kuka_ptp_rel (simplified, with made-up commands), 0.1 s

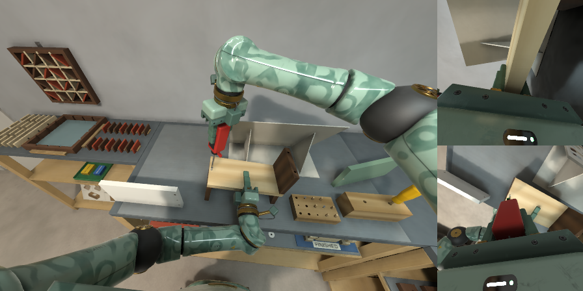R joints 96 9 -83 83 127 -108 68, 473 33 312, 1 16 -99, 64 -76 -11, 42. L joints 33 -4 -86 70 -34 -96 33, 475 -69 108, 100 3 0, 0 15 -99, 18. Torso joints 387. Base. Head 5 46. Camera 129 6 626, 70 6 -72, 8 -100 0

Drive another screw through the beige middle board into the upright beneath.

R: PTP_REL {A1 -0.05, A2 -0.02, A3 -0.03, A4 0.01, A5 -0.08, A6 0.06, A7 0.00}
R: GRIP(31.5)
L: GRIP(0.0)
